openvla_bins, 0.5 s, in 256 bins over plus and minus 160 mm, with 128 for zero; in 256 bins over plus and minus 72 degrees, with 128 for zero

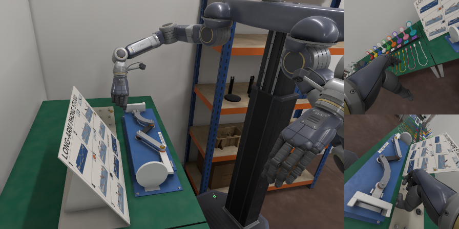R -216 -29 1124, -6 88 47, 18 47 -87, 16, tips 17 25 107, 17 68 108, 6 43 74, -10 40 66, -22 39 60. L 248 112 536, -6 88 47, 86 -19 47, 96, tips 15 12 123, 21 -106 124, 4 -106 125, -13 -107 122, -28 -104 102. Base. Camera 613, 6 -88 -47

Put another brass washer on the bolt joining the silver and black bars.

77 114 200 126 152 141 41 128 128 128 128 128 128 128 128 128 128 128 128 128 128 128 128 128 128 128 128 128 255 128 128 128 128 128 128 128 128 128 128 128 128 128 128 128 128 128 128
